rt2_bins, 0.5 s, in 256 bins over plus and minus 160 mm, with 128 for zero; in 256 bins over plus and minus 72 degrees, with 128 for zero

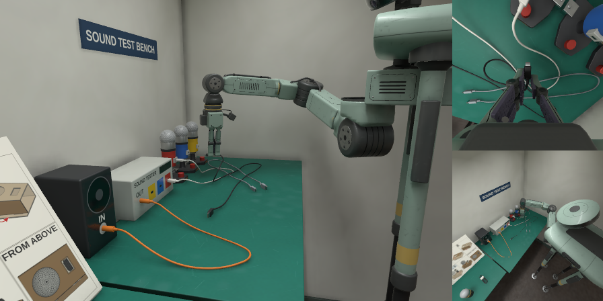R 735 -42 901, 3 -1 -100, 72 -70 3, 11. Base. Camera 169 897 1145, 47 -86 -22, -88 -48 -1

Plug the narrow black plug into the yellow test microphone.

0 176 29 130 128 126 87 255 128 128 128
